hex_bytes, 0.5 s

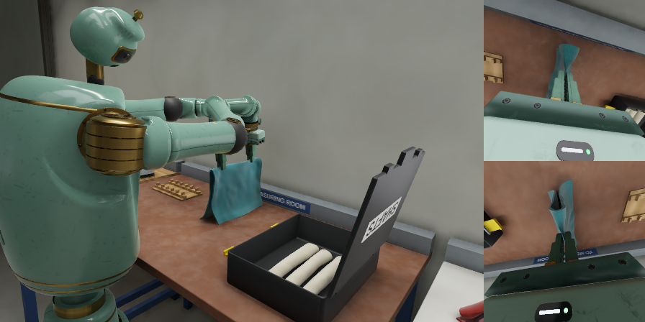R -59 304 1147, 10 99 13, -78 0 63, 5. L 50 304 1277, 10 99 14, 78 1 -63, 4. Base. Camera 509, 1 24 97, 100 -4 0

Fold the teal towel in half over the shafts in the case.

8707CE5B37D98106FBEFE78F77D5B081C7EA6F0FA9800800800
